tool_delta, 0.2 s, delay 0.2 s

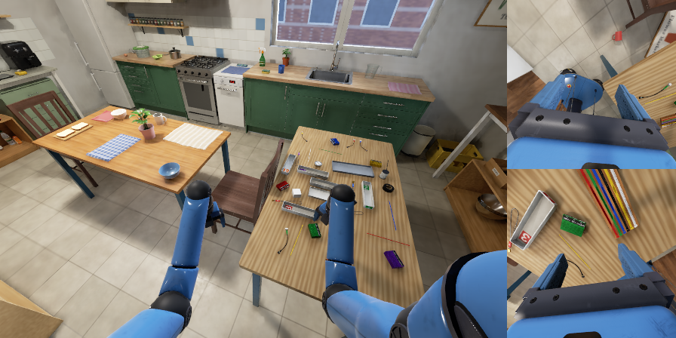R 306 741 445, 1 100 5, 58 3 -82, 94. L -174 699 416, 0 100 2, 92 -1 40, 94. Base. Camera 903, 0 68 74, 100 0 0

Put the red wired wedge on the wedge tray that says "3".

R500499500500500500500 L501499501500500500500 B557473591
